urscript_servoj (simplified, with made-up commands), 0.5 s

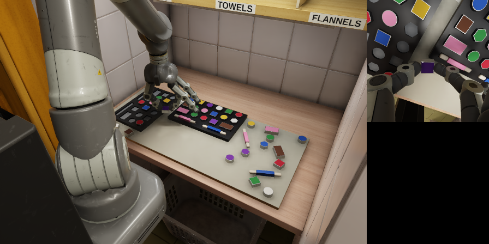R joints -47 20 -28 120 -2 50 62, 482 160 76, 1 -3 -100, 44 -90 3, 22, tips 0 -24 176, 30 113 166, 0 21 179, -30 113 166. Torso joints 728. Camera -145 -361 647, 64 45 -63, 55 -83 -4
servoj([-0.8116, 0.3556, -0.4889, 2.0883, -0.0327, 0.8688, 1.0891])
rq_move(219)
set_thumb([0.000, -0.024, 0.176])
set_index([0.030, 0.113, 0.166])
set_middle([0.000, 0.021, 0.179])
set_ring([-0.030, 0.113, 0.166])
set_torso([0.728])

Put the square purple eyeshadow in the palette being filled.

servoj([-1.0538, 0.4755, -0.5392, 1.9618, 0.0515, 0.9342, 1.5732])
rq_move(243)
set_thumb([0.000, -0.021, 0.176])
set_middle([0.000, 0.016, 0.177])
